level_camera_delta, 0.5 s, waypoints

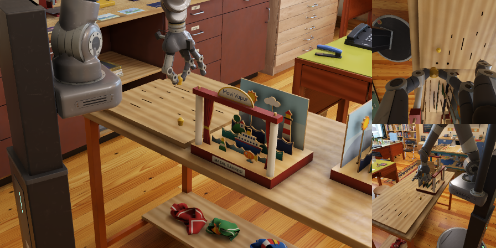R -21 683 1771, 4 100 5, 68 -7 73, 17, tips 0 -21 175, 30 107 171, 0 19 177, -30 95 176. Base. Camera 917, 0 44 90, 100 0 0

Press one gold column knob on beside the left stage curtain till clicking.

R541421421499500500485t500528486i500501499m500457474r500500500 B500500500
